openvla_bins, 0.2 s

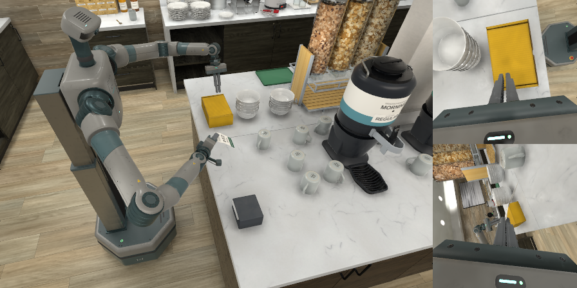R -2 -41 1361, 32 -47 82, -41 71 57, 0. L 12 -350 1735, 11 89 44, -97 19 -14, 7. Base. Camera 1110, 0 -71 -70

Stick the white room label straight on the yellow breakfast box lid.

123 98 158 128 128 128 0 128 128 128 128 128 128 17 128 128 128
